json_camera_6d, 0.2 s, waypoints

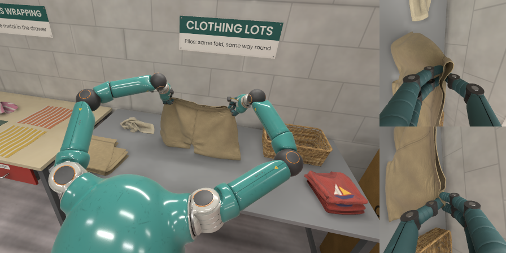R 219 -95 1146, -25 10 96, 18 -97 15, 0, tips 0 -6 146, 12 2 147, -12 5 147. L -106 -150 1202, 13 21 97, 18 -97 18, 0, tips 0 7 147, 12 -6 148, -12 -5 148. Base. Camera 828, 4 -85 -52
{"right": {"position": [0.219, -0.095, 1.146], "rotation": [-0.952, -0.209, -0.225, 0.177, -0.972, 0.152], "gripper": 0.000, "thumb": [0.000, -0.006, 0.146], "index": [0.012, 0.002, 0.147], "middle": [-0.012, 0.005, 0.147]}, "left": {"position": [-0.106, -0.150, 1.202], "rotation": [-0.974, -0.152, 0.166, 0.182, -0.967, 0.181], "gripper": 0.000, "thumb": [0.000, 0.007, 0.147], "index": [0.012, -0.006, 0.148], "middle": [-0.012, -0.005, 0.148]}, "base": [0.000, 0.000, 0.000]}

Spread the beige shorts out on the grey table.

{"right": {"position": [0.214, -0.057, 1.154], "rotation": [-0.937, -0.226, -0.267, 0.181, -0.966, 0.185], "gripper": 0.000, "thumb": [0.000, 0.020, 0.129], "index": [0.012, -0.020, 0.134], "middle": [-0.012, -0.015, 0.135]}, "left": {"position": [-0.111, -0.112, 1.211], "rotation": [-0.974, -0.150, 0.167, 0.184, -0.960, 0.211], "gripper": 0.000, "thumb": [0.000, -0.023, 0.128], "index": [0.012, 0.017, 0.135], "middle": [-0.012, 0.018, 0.135]}, "base": [0.000, 0.000, 0.000]}
